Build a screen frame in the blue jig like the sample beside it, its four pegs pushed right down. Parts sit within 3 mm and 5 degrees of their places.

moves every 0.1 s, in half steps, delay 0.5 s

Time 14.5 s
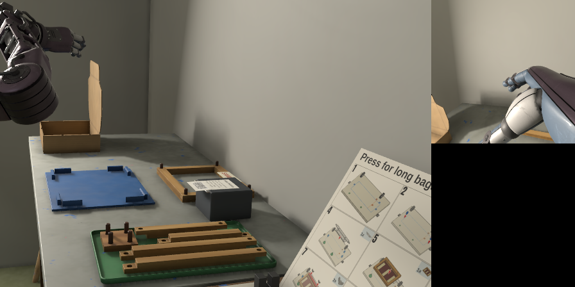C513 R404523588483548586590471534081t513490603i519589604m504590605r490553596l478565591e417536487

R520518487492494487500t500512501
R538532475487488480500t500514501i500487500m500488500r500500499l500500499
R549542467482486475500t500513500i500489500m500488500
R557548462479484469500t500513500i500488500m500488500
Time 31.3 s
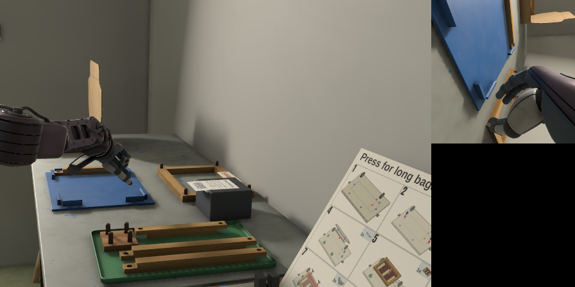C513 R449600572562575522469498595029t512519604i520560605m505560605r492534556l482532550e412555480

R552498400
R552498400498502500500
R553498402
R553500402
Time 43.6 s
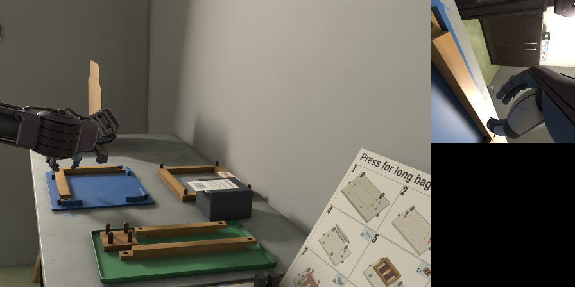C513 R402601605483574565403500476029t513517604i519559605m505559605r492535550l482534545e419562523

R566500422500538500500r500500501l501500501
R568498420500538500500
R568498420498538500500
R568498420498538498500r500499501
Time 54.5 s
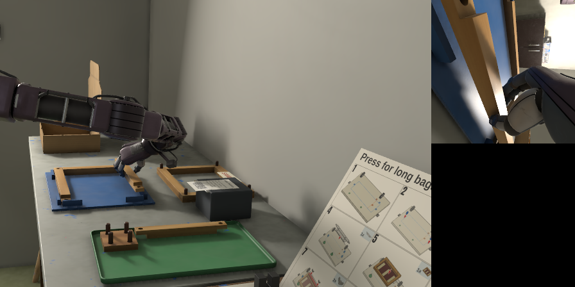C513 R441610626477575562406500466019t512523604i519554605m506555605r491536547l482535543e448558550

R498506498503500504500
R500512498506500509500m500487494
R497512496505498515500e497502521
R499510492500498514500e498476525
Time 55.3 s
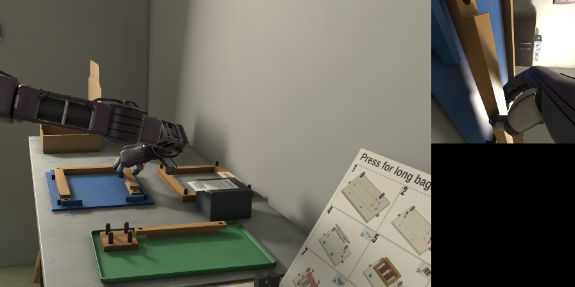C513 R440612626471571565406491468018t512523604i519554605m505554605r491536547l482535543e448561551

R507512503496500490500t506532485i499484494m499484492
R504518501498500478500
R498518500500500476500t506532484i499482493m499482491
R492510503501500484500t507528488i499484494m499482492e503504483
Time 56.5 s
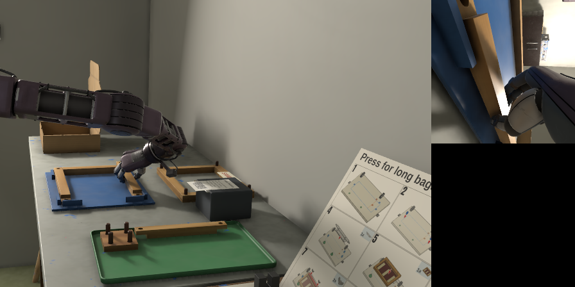C513 R442615625477574563405497468018t510524604i519554605m503554604r491536547l482535543e448555553

R498492502500500510500t507533484m501483492
R498492500500500512500
R499496494498500512500t505526490i498487496m500487495
R502498489498500511500t504522492i498489496m499490496e497500509
R505500493e498492511
R506502499t503521493i499489497e498494512
R502508500500500488500t503524491i499488496m499488495e501492496
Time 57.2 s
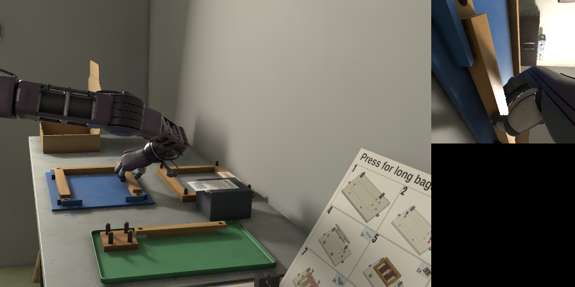C513 R442614625474573563405493468018t512524604i519554605m504554605r491536547l482535543e448556553

R498512498498502478500t504529488i499485495m499486494e507494481
R496508501501502480500t505532485i499483493m499483492
R494504503500500490500t506533484i499482493
hold
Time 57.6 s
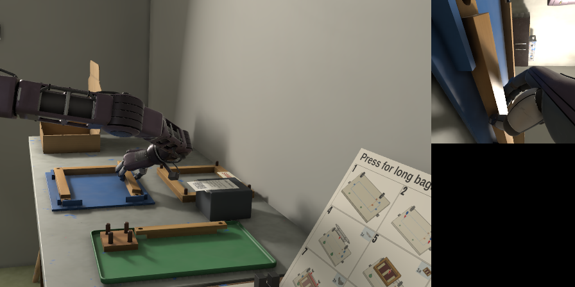C513 R442614624468572562406486468019t513523604i518555605m505554605r491536547l482535543e448556555

hold
R498502502
Rt505531486i498484494m499484493
hold
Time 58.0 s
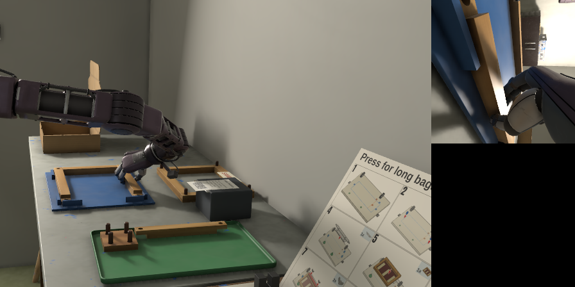C513 R442616624476575562405496468018t512524604i519554605m505555605r491536547l482535543e448555553

Rt502516495i499492498m500492497
R498500502t501500500i501500500m500499500
R498498502t500498500i500502500m500502500e500510498
Rt500496500i500504500m500504500e499512496
R498486500t500496500i500504500m500504500
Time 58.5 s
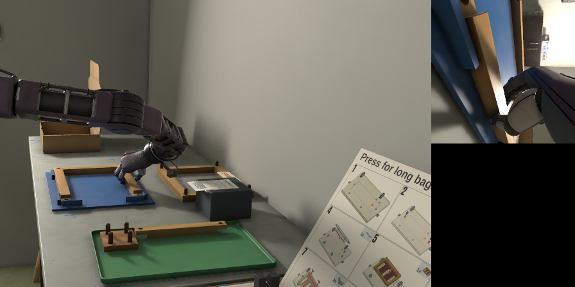C513 R442616625476575562405497468018t512524604i519554605m506555605r491536547l482535543e448555553

R498466500i500503500
R493442507500502500500i500501500r500499502l500499502e503488481
R485426519500508500500m499500500r500499503l500499503e506482487
R472432537500516500500r500497504l501498503
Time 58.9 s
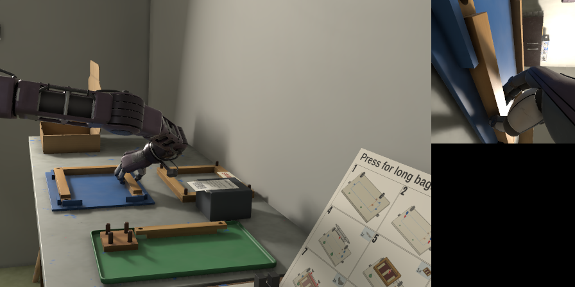C513 R442616625476575562405497468022t512521604i519556605m506557605r491536547l482535543e448555553

R459456560500522498500i501500500r500499505l501499504
R456478564500524498500i501501500l500500503
R463492555500520498500r500501503l500500503
R477498532502512500500r500500502
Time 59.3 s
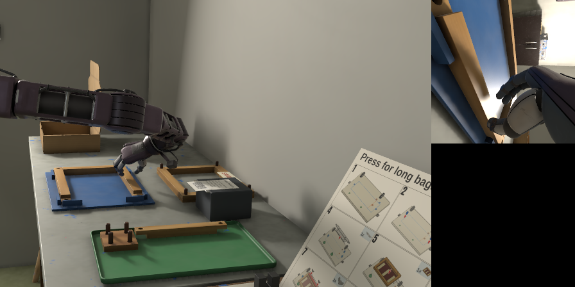C513 R441608626477575562405497469029t512518604i519560605m506560605r491535548l482534544e449554551

R488500514502506500500r500500502
Rl500500501
hold
hold
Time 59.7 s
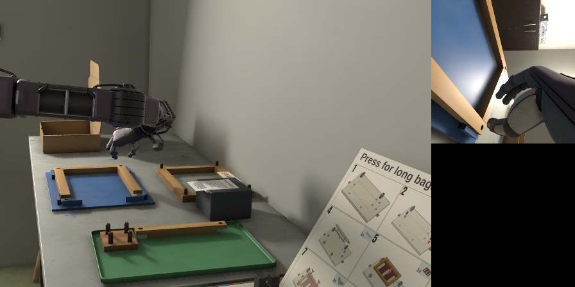C513 R435600637487576564401498484029t512518604i520560605m505560605r491534553l482533548e449551552

hold
B500501495
B500502487
B500503477
B499503467
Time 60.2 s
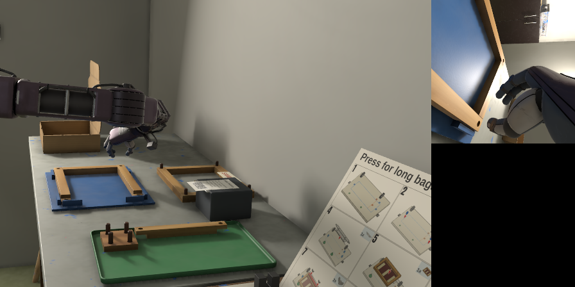C513 R433600640490575565401498488030t512518604i520560605m505560605r491534555l482533550e448551554

B499504458
B499506450
B500507442
B499508436
B499508429
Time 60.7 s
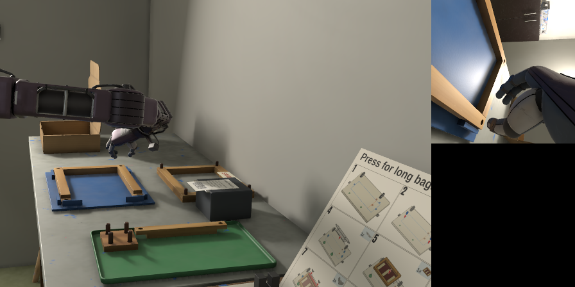C513 R436600637492575565400498491030t512518604i520560605m505560605r491534555l482533550e449551550

B499509424
B500509420
B499510417
B499510416
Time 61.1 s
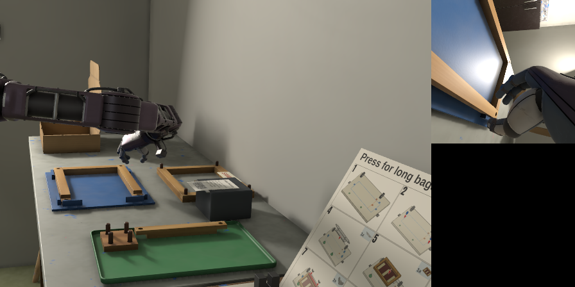C513 R447600621502575566400498505030t512518604i520560605m505560605r491534555l482533550e448551534

B499510415
B500510416
R498498502 B499509418
B499509420
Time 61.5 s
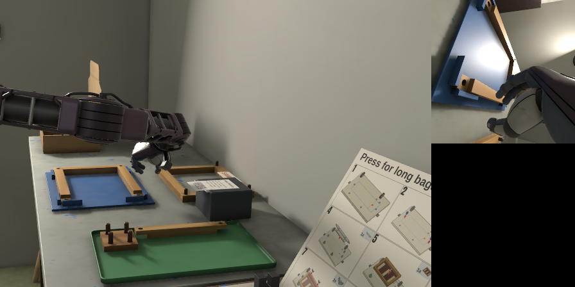C513 R460600594516575564404498526030t512518604i520560605m505560605r491534555l482533550e442551509

B499509425
B499509430
B499507436
B500506441
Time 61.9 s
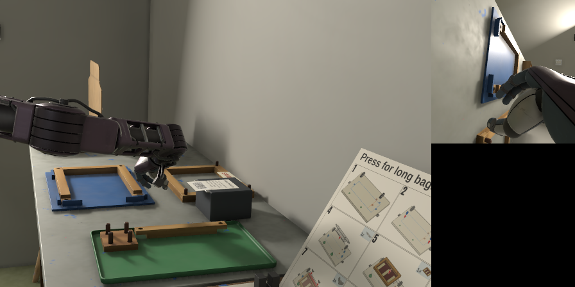C513 R468600558533575557414498552030t512518604i520560605m505560605r491534555l482533550e425551477

B500506450
B499505459
B499504468
B500503476
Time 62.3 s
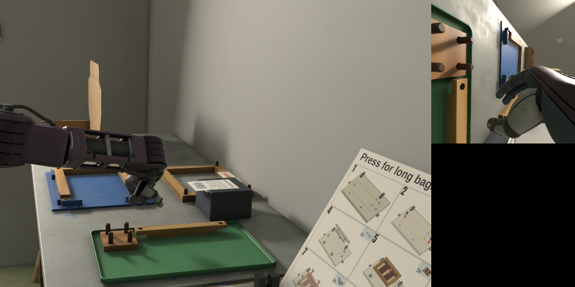C513 R467600532543575550426498567030t512518604i520560605m505560605r491534555l482533550e412551463

B500502487
hold
hold
R508498521500506500500 B500500500
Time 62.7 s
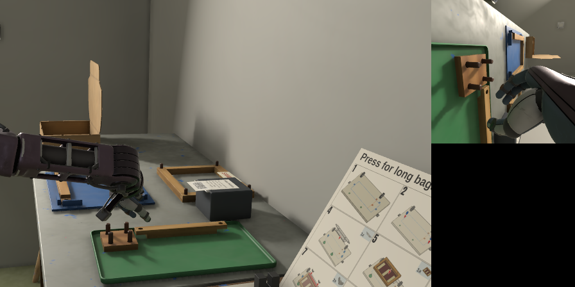C513 R464600511550575543437498577030t512518604i520560605m505560605r491534555l482533550e399551452

R520498545500512500500
R530500570498520498500
R538500583498526498500
R542498592498528498500
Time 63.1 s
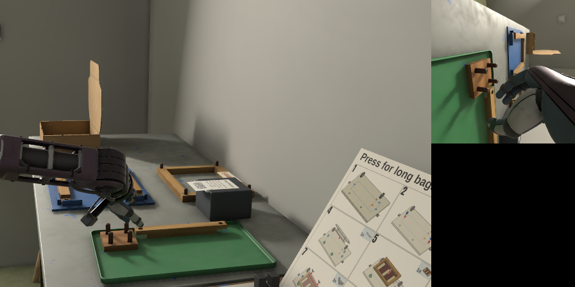C513 R462600505552575541440498580030t512518604i520560605m505560605r491534555l482533550e394551449

R544498592498528498500e545486553
R541504590498526498500e544484558
R538510583500524498500e545486563
R526522559500518500500e528500546
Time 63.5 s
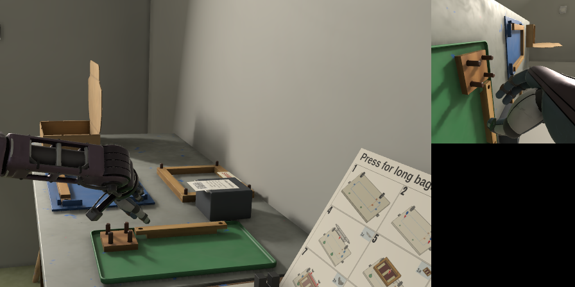C513 R465600513555575536447498585030t512518604i520560605m505560605r491534555l482533550e397552452

R513530528500510500500
R501526508
hold
hold
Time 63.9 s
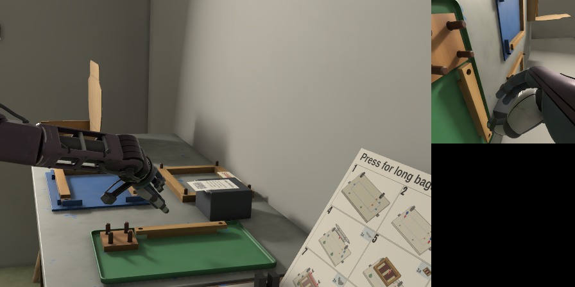C513 R475601533561576523465500594030t512518604i520560605m505560605r491534555l482533550e408549466

hold
hold
R508514501
R517530503
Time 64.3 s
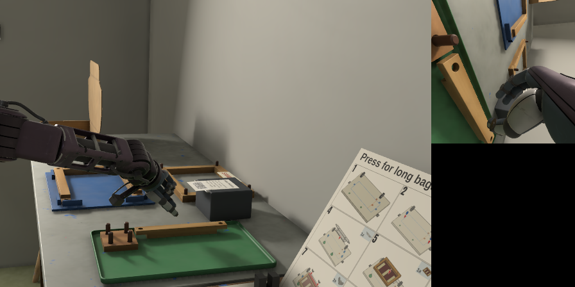C513 R478605538562576519471500596030t512518604i520560605m505560605r491534555l482533550e410551469

R521540505500498498500
R519540505
R515536504
R509530503
R503516504
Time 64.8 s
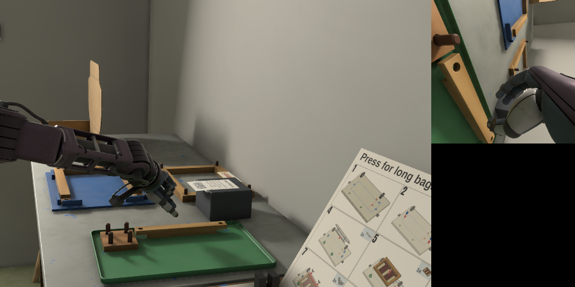C513 R479606538563576519471500596030t512518604i520560605m505560605r491534555l482533550e410552470

hold
hold
Rt500504500i500496500m500495500
hold
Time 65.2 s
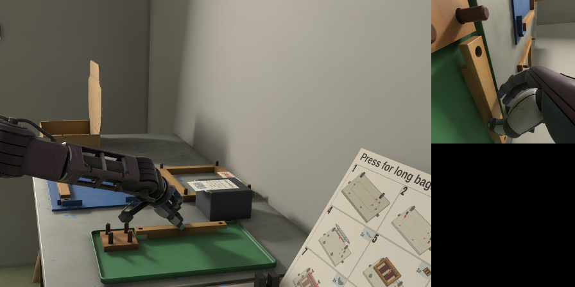C513 R483615538563575519470500596030t512518604i520560605m505560605r491534555l482533550e411559475

Rt500504500i500496500m500495500
Rt500504500i500496500m500496500
Rt500499500i500496500m500499499
Rt501507498i500497499m500496498
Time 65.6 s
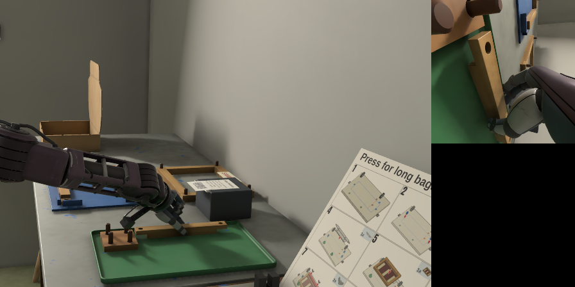C513 R484616539563575520470500596029t512518604i520560605m505560605r491534555l482533550e412561476

Rt502522493i499491497m500489495r500500498l501500498
Rt504535484i498485494m499483492
R498496500t504536482i498483493m499482491r500500497
R498474500i498482493m499481491l501500498
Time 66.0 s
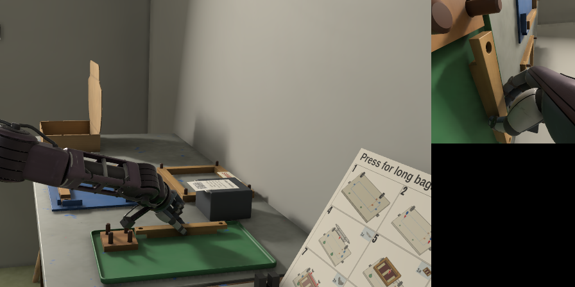C513 R484616539563575520470500596022t512521605i520555605m505555606r491534555l482533550e412561476

R498446502t503528488i499485495m500484493r500500498e502460489
R489418510t502525490i499487496m501486494r500500498l500500498e504440485
R477406520r500500498l500500498e496430478
R457414536500498500500t502524491i498488496r500500498e497430480
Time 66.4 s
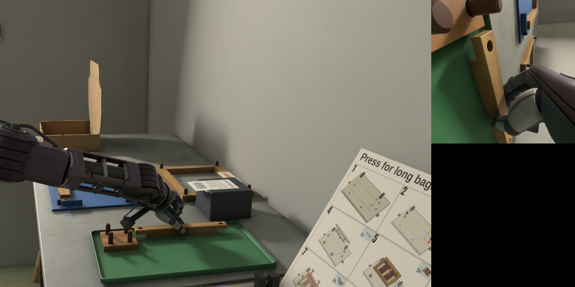C513 R484617539563575520470500596018t513524604i519555605m504554605r491534554l482533548e412561476

R439434551t502522492i498489497m499487495r500500498l500501498
R428462565t501521492i498490497m498488495r500501498
R421482572t501521493r500501498
R417494575500498502500t501520493i499490497m499489495l500501499e507420541
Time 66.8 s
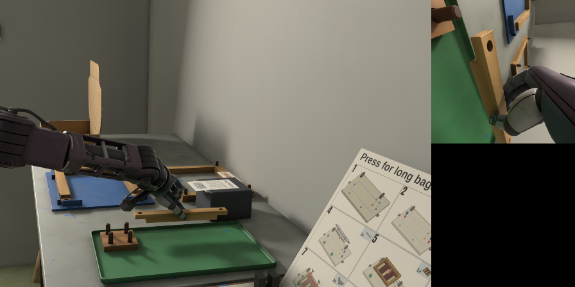C513 R482603540563575519471500596018t513524604i520554605m506554605r492534551l482533546e412550473

R415498575500496502500t502524491i499488496m500487494r500501499
R417500573t503528488i499486495m500485493l500501499
R420500568500498502500t503532485i498484494m499483492e495402606
R422498566r500501499e494438586
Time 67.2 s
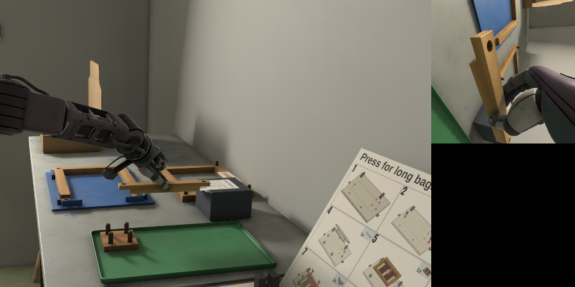C513 R471594550563575520470500595019t513523604i520555605m505554605r492534549l482534544e411540472

R420502566500498500500t503531486i497485494e494464574
R420508568t503527489i498487495m500485493e495474580
R422516570t502522492i498490496m500488495e494484586
R433540560t502521493i499490497e503510581
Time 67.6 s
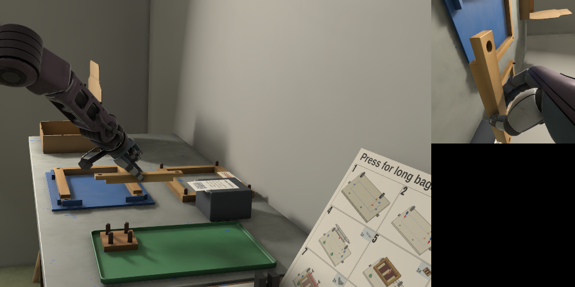C513 R455594565562575521468500595018t513523604i520554605m506554605r492535548l482535543e412520486

R447566545500498502500m499489496e513542569
R468572528i499490497e521558541
R486560512e519554519
R496536503e513536506
